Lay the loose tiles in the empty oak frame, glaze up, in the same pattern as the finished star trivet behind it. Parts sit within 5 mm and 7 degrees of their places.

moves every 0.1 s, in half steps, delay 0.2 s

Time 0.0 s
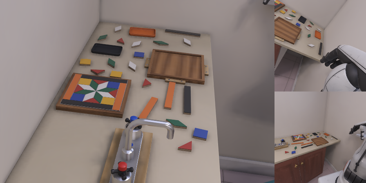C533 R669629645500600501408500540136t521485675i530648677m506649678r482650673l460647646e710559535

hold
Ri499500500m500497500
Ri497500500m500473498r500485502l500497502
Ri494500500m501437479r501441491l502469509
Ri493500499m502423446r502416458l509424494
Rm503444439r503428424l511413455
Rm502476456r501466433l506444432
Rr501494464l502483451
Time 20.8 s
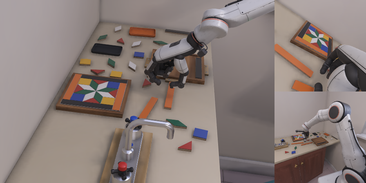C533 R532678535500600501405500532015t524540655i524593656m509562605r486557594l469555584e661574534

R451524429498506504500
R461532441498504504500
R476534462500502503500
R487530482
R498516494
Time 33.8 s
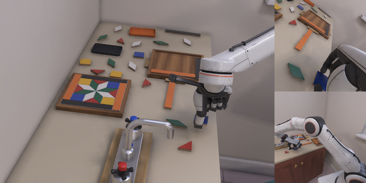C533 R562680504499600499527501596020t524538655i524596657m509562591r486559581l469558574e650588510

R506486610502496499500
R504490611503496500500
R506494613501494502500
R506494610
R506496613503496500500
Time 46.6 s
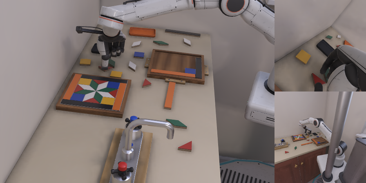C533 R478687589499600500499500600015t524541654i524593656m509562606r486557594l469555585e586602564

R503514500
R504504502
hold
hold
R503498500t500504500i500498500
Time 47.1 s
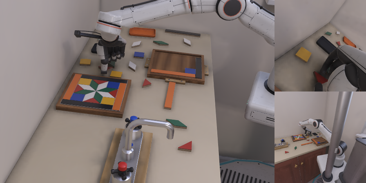C533 R478690589499600500502500600015t524541654i524593656m509562606r486557594l469555585e585605564

Rt500506500i500495500
hold
Ri500495500
Rt500498499i500499499
Rt501501498i501497498m500500498r500500498l501500498
Rt501504498i501495497m500499495r500500496l501501496
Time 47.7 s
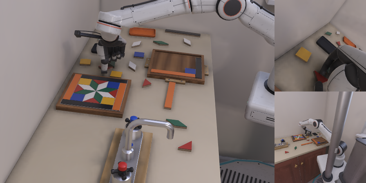C533 R478690589499600500502500600010t524545655i525590657m509562606r486557594l469555585e585605564

Rr500500496
Rt500506498i501495498m500500495r500500496l501501496
R503490500i501494498m500500495r500500496l501501496
R504480502r500500496
R514464504500506500500m500500496r500501496l500501497
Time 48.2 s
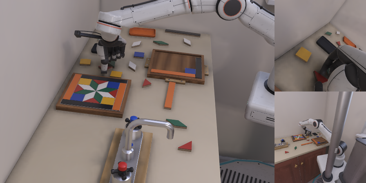C533 R479690589499600500502500600010t525544654i525589656m509561599r486557588l470557579e585605564

R528454505500514500500m500500496r500501496l500501497
R545454507500524500500
R562464508500532500500m500501496r500501496l500501497
R570474512499536498500
R573480512499536498500
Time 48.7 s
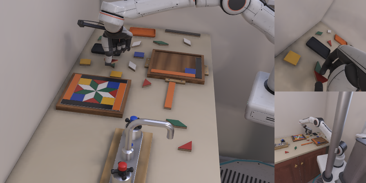C533 R487681590498600500518500598010t525544654i525589656m509561593r486558583l470558575e589598564

R570486512500536497500m500502498r499502498l500501498
R570490512500538497500
R570492512500538497500
R573494512500536497500
R573494512500536497500
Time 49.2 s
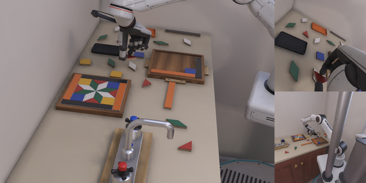C533 R507677593498600500553501585011t525544654i525589656m509564589r486560580l469560572e595590566

R570496512500538497500
R570496512500536497500
R573498512499536498500
R573498512499538498500
R570500512499538496500
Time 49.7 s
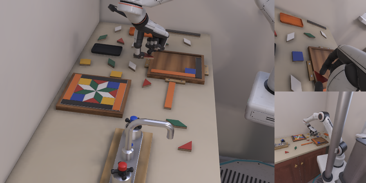C533 R524677595498600501576502565011t525544654i525589656m509564589r486560580l469560572e602582570

R569500510499536496500
R570500512499536498500
R571502511499538498500
R571504511499538498500
R571504511500536497500
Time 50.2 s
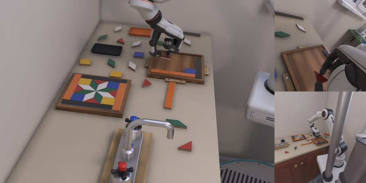C533 R542677598498600500593502536011t525544654i525589656m509564589r486560580l469560572e610576574

R573504512500536497500
R571508511499536498500
R570510512499536498500
R563512510499534498500
R555516509499528498500
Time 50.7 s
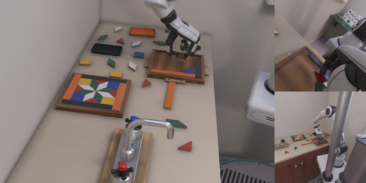C533 R560679600498600501600502503011t525544654i525589656m509564589r486560580l469560572e620570578

R539520506499520498500
R524520504499512498500
R513512503499506498500
R506504501
hold
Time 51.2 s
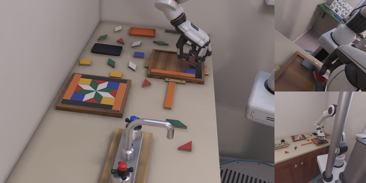C533 R569684601499600500599501485011t525544654i525589656m509564589r486560580l469560572e623569580

hold
R502502499503498500500
R502506499
R502510499503500500500
R500510500
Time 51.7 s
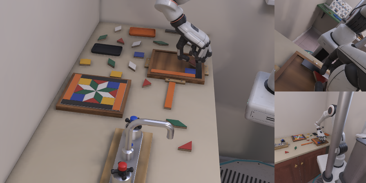C533 R569685601499600502599501486011t525544654i525589656m509564589r486560580l469560572e622569580

R503506500
R506500501t500504498i500496498r500501500
R506498501t500501500i500499500
Rt500499500i500501500r500499500
Rt500498500i500502500r500499500
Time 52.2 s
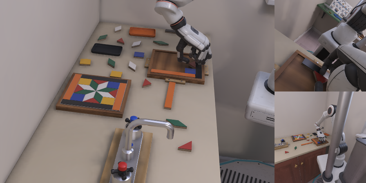C533 R570687601499600502599501486011t525544654i525589656m509564589r486561580l469560572e622569580

Rt500497500i500503500
Rm500499506r500499505l501498505
Rm500499508l500498504
Rm500499508r500496506l501497508
Rm500500508r500499508l500499505
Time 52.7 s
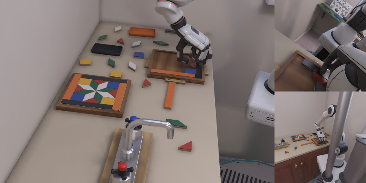C533 R570687601499600502599501486015t524541654i525592657m509563594r486559584l469558576e622569580

Rm500499507l500500505
Rm500499506r500501505l501500502
Rr500500503l501500502
Rm500500502l501500502
R503498500r500500502l500500502
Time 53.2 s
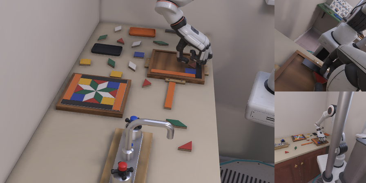C533 R570687601499600502599501486015t524541654i525592657m509561605r486557593l470556582e622569580

R503490500l500499502
R503480503
R503468516l501499501
R504462536
R504466564500498500500
R506474589
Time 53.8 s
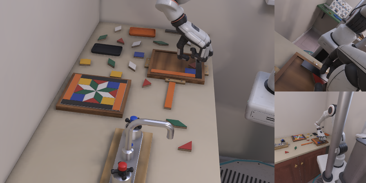C533 R570682603499600502599501486015t524541654i525592657m509562605r486557594l470555585e625568580

R507484601499498498500
R508490603499496498500
R505498600
R507500601503498500500
R507504601503496500500
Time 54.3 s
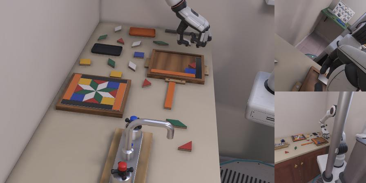C533 R571677628499600500599501488015t524541654i525592657m509562605r486557594l470555585e623570589

R507506601
R505512600503496500500
R507520599
R507530583
R505538566501498502500
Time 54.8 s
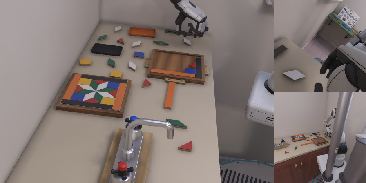C533 R572679655499600500600501491015t524541654i525592657m509562605r486557594l470555585e618577601

R504538539
R501532517503498500500
R501518504
hold
hold
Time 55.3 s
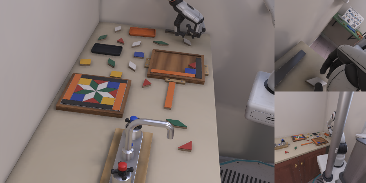C533 R573688667500600500600500492015t525541654i525592657m509562605r486557594l470555585e614582607

hold
R502500499
R502506499
R502516499
R500518497
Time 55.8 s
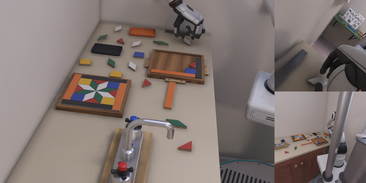C533 R573688667499600501600501492015t525541654i525592657m509562605r486557594l470555585e614582607

hold
hold
hold
R503498500t500505500i500495500
hold
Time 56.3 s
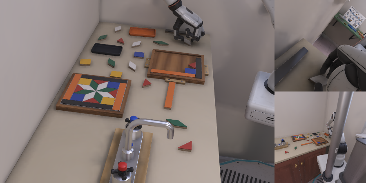C533 R573691667499600501600501492015t525541654i525592657m509562605r486557594l470555585e614583607

Ri500495500
Rt500498500i500499499
Rt500502499i501496498m500500498r500500498l500500498
Rt500506497i501493496m500499495r500500496l501500496
Rt501509496i502492496r500500496
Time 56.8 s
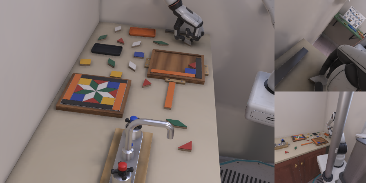C533 R573691667499600501600501492011t524543655i525589657m509562604r486557593l470555584e614583607

Rm500500495r500500496l501501496
R502494499i502491496m500500495r500500496l501501496
R502488499r500500496
R501474494m500500496r500501496l500501497
R499456483500496500500m500500496r500501496l500501497
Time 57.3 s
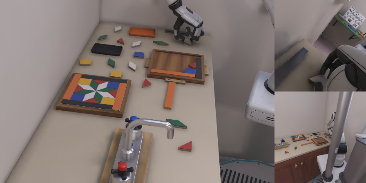C533 R573690667499600501600501492010t525543654i525589656m509561597r486557587l471556578e614582607

R495448460500488500500
R492452428500478500500m500501496r499501496l500501497
R487464407500472500500
R487474397500470500500
R487484397499470498500m500502498r500502498l500501498
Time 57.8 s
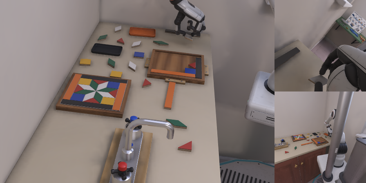C533 R571679653499600501600501507011t525543654i525589656m509562591r486558582l470558574e620574596

R487490397499470498500
R487496397499470498500
R487500397499470498500r499502499
R488504398497470500500
R488508398497470500500
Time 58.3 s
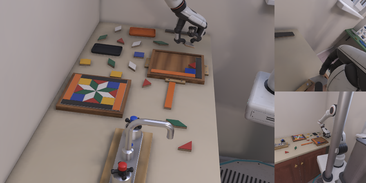C533 R566677622500600501592500538012t525543654i525589656m509564589r486561579l469559572e626567581

R489512405498472501500
R489518415498474501500
R491522437497480500500
R496526464497490500500
R497522484496496501500
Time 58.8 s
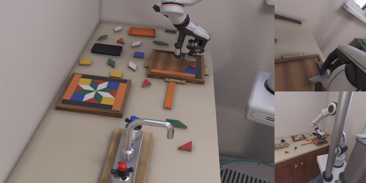C533 R563681601500600502582499558012t525543654i525589656m509564589r485561579l469559572e628566572

R502510496
R503500500498500501500
hold
hold
R501504502
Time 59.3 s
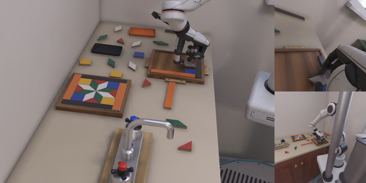C533 R563684598499600500581500559012t525543654i525589656m509564589r485561579l469559572e627566572

R501508502
R501510502
R503508500
R506504501
R507502499t501507498i500493498
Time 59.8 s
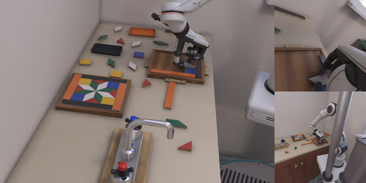C533 R562686599499600500581500559012t525543654i525589656m509564589r485561579l469559572e626567572

Rt500502499i500498499
Rt500499500i500501500
Rt500498500i501502500
Rt500497500i500503500
Rt500498500m500499505r500498503l501498503
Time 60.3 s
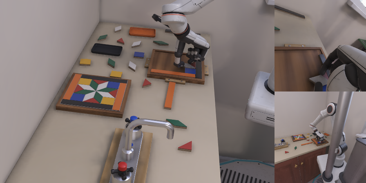C533 R563687598499600500581501559013t525542655i525590657m509564589r485561579l469559572e626567572

Ri499502500m500499508r500499505l500498504
Rm500499508r501495507l501497509
Rm500500509r500498508l500499506
Rm500499508r500500506l501499503
Rr500501505l501500502
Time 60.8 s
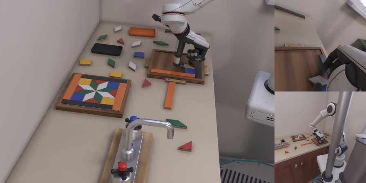C533 R563687598499600500581501559016t525540655i525592657m509563598r486557587l469556580e626567572

Rm499499503r500500503l501500502
Rr500500503
R503496500m500500501r500499502l500500503
R503490500
R501478502501500502500t499498500i499503500
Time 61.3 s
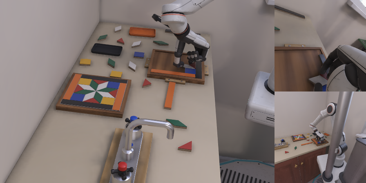C533 R563687598499600500581501559015t525540655i525593657m509561605r486557593l469556582e626566572

R502462512504502502500t499492500i499508500
R505452527508502504500t496487509i497513509
R512460558515506506500t496486516i498516519
R518474587521512506500t498487520i498513519
R521488603524516506500t502492513
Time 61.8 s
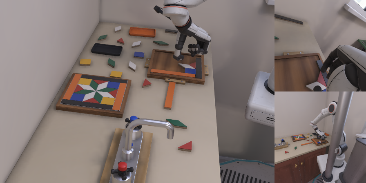C533 R564678605496600506582499557035t521528663i522607667m509562605r486557594l469556584e632564572

R521498603524516504500t501496506i500502503
R521504603524518504500
R522506604524522504500t501499500
R522506601525522502500t501498500
R522508601525524502500t499498500
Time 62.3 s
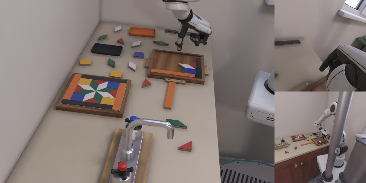C533 R569677634495596527590493542046t522520676i521614678m509562605r486557594l469556584e630565578

R522510604527526504500
R522510604527526501500
R522510601527528501500
R523510603527530501500
R523510603524530501500
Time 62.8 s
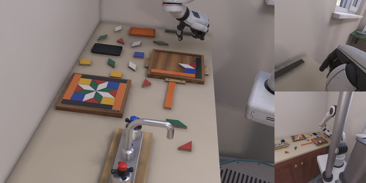C533 R575678662502588548598488517048t521518676i521614678m509562605r486557594l469556584e621571588

R522512601521530500500
R522510591518526500500
R520508580514522498500
R516504560507518499500
R511504541504512499500
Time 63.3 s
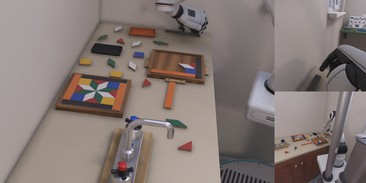C533 R582681690518578560598487487048t521518676i521614678m509562605r486557594l469556584e611582603

R507500520503504500500
hold
hold
hold
hold
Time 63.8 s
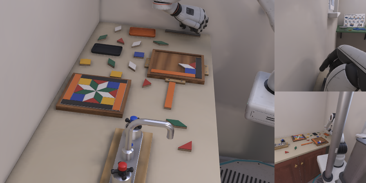C533 R583681694520578560598487484048t521518676i521614678m509562605r486557594l469556584e610586607

hold
hold
R500500497
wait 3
R501508504
R501518510
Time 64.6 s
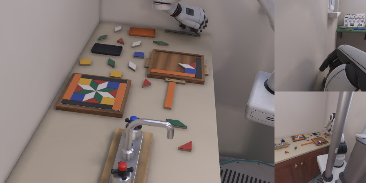C533 R583681694520578560598487484048t521518676i521614678m509562605r486557594l469556584e609586607

R501520507
R501514502
R501506492
R502500483
R500498469
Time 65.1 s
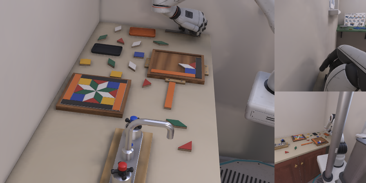C533 R583685695520577560598487484048t522518677i521614678m509562605r486557594l469556584e608588608

R498498460
R500500456
R501500457
R500500456
R500500456
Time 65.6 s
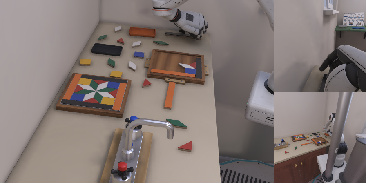C533 R582685685520577560598487484048t522518677i521614678m509562605r486557594l469556584e608585603

R498498457
R498498460
R499496474
R502492490
R503482500
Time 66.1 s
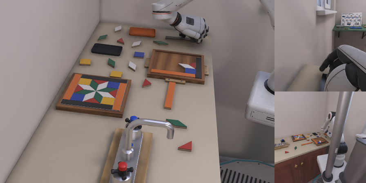C533 R581685675520577560598487484048t521518676i521614678m509562605r486557594l469556584e609582599

R501470502t500502499i500496495
R500460500496494501500t501507492i501490485
R500456500494486502500t502512483i502488480
R497460500491476502500t501508484i502490485
R494470499486468502500t500502492i502490493
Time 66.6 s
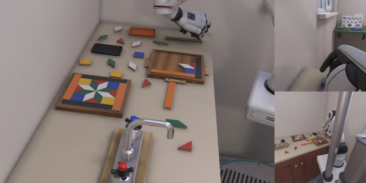C533 R581677675516579559599487489034t522526669i522603664m509562605r486557594l469556584e614578596

R494478499484464500500t500504493i501492498
R494484499484464500500t501510495i500496499
R493488501484464500500t500503498i500498499
R493488501484466500500t501508498i502491497m500500497r500501497l501500498
R493492501486466499500t500499499i500499500m500500501r500501500l501500501
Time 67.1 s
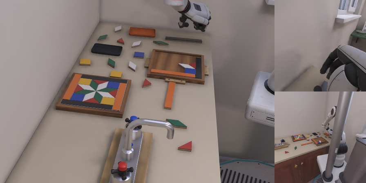C533 R577672674497588548596489526020t523536656i524593656m509562605r486557594l469556584e625569590

R494494502485466497500t501500498r500500501
R494496502483466496500t501502500
R493494501483466496500t501504500
R492496499486466496500
R491498502488464495500
